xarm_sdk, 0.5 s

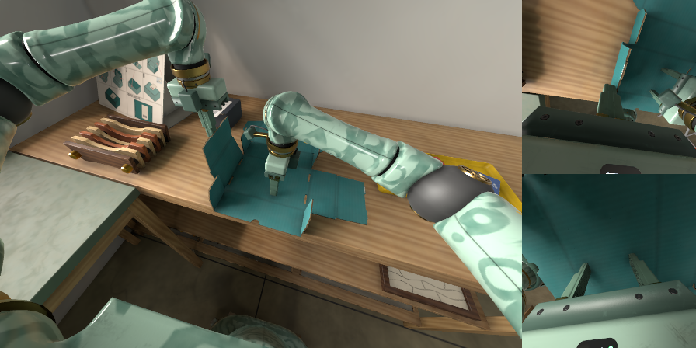R 509 44 15, 0 0 -100, 100 -6 0, 70. L 526 224 140, -1 -7 -100, -6 -100 7, 0. Base. Head 14 50. Camera 202 18 408, 62 15 -77, 24 -97 0
right.set_servo_cartesian([508.9, 44.2, 14.8, -179.9, -0.3, 86.5])
right.set_gripper_position(538)
left.set_servo_cartesian([526.1, 223.9, 140.3, 176.1, 0.2, -3.5])
left.set_gripper_position(0)
base.move(0.0, 0.0, 0.0)
head.move(13.6, 50.3)

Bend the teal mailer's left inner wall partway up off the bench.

right.set_servo_cartesian([509.6, 43.5, 4.4, -179.4, -0.2, 86.3])
right.set_gripper_position(537)
left.set_servo_cartesian([530.1, 259.2, 136.7, 179.5, 0.3, -3.5])
